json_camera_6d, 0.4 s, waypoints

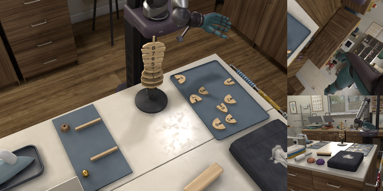R 364 -279 1365, 90 44 -5, 28 -47 83, 96, tips 15 -12 123, 21 106 124, 4 106 126, -13 107 122, -29 104 102. Base. Camera 1950, 1 -66 -75
{"arm": {"position": [0.364, -0.279, 1.365], "rotation": [-0.346, 0.761, 0.549, 0.280, -0.475, 0.834], "gripper": 0.096, "thumb": [0.015, -0.012, 0.123], "index": [0.021, 0.106, 0.124], "middle": [0.004, 0.106, 0.126], "ring": [-0.013, 0.107, 0.122], "little": [-0.029, 0.104, 0.102]}, "base": [0.000, 0.000, 0.000]}

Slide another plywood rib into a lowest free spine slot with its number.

{"arm": {"position": [0.374, -0.261, 1.383], "rotation": [-0.459, 0.725, 0.513, 0.203, -0.477, 0.855], "gripper": 0.096, "thumb": [0.015, -0.013, 0.123], "index": [0.021, 0.106, 0.124], "middle": [0.004, 0.106, 0.126], "ring": [-0.013, 0.106, 0.122], "little": [-0.028, 0.104, 0.103]}, "base": [0.000, 0.000, 0.000]}
